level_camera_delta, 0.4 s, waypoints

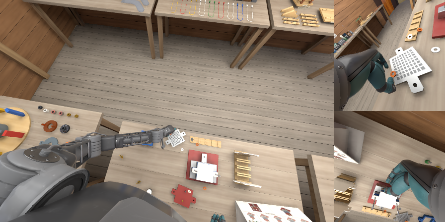R 287 788 -327, 36 49 79, -22 87 -45, 15, tips 15 31 125, 21 62 125, 4 61 125, -12 62 122. L 22 958 152, 0 100 0, -82 0 -57, 19, tips 16 -23 107, 17 -70 108, 6 -43 74, -10 -40 66. Base. Camera 994, 0 94 33, 100 0 0

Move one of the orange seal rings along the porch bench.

R500500500500500500499t500500500i500500500m500500500r499500500 L506514505500500500501t500500500i500500500m501500500r500500500 B500500500
